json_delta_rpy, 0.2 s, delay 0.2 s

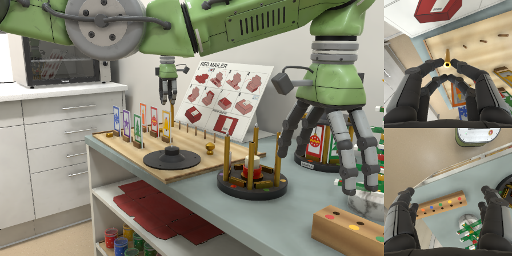R 485 -330 176, 0 0 -100, 0 100 0, 126, tips 18 -74 147, 18 74 147, -18 74 147, -18 -74 147. L 498 588 116, 0 0 -100, -3 -100 0, 10, tips 18 12 146, 18 -15 146, -18 -7 147, -18 7 147. Base. Camera 145 -712 353, 32 91 -25, 94 -33 1

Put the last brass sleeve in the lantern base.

{"left": {"grip": 0.00, "thumb": {"thumb_x": 0.0, "thumb_y": -13.3, "thumb_z": -7.2}, "index": {"index_x": 0.0, "index_y": 17.8, "index_z": -8.4}, "middle": {"middle_x": 0.0, "middle_y": 17.7, "middle_z": -9.5}, "ring": {"ring_x": 0.0, "ring_y": -17.7, "ring_z": -9.5}}}
